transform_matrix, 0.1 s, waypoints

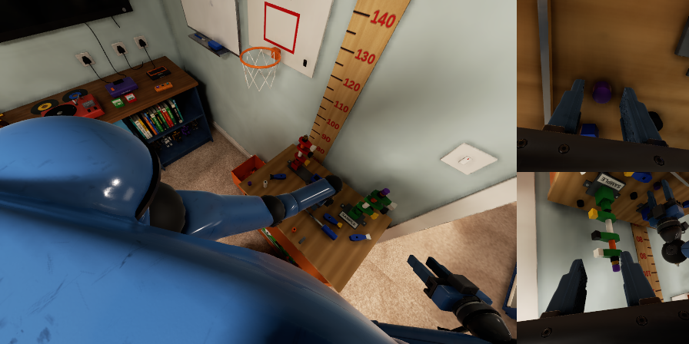R 353 -365 1028, 71 29 -64, -38 93 0, 42. L 528 -77 743, 0 0 -100, 92 -38 0, 44. Base. Camera 92 32 1593, 47 25 -85, 47 -88 0
right matrix: -0.594 -0.375 0.712 0.353 -0.241 0.927 0.288 -0.365 -0.768 -0.001 -0.641 1.028; gripper: 0.042
left matrix: 0.382 0.924 -0.001 0.528 0.924 -0.382 0.001 -0.077 0.000 -0.001 -1.000 0.743; gripper: 0.044
base: 0.000 0.000 0.000

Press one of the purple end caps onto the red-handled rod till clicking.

right matrix: -0.593 -0.375 0.712 0.353 -0.241 0.927 0.288 -0.365 -0.768 -0.001 -0.640 1.027
left matrix: 0.382 0.924 0.002 0.527 0.924 -0.382 -0.001 -0.077 0.000 0.002 -1.000 0.734
